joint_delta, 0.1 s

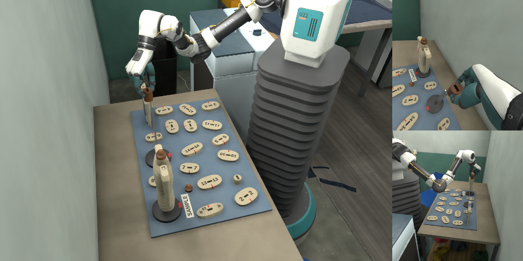R joints 32 40 106 45 -95 24, 525 -381 340, 3 21 -98, 99 -13 0, 15, tips 15 26 124, 16 68 125, 7 45 63, -10 42 56, -22 42 51. Torso joints 457. Base. Camera 1199 220 979, -63 -38 -68, -52 86 0

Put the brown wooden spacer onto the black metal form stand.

R505466509460480511485t501512497i501488497m500500500r500499500l500500500 B500500500
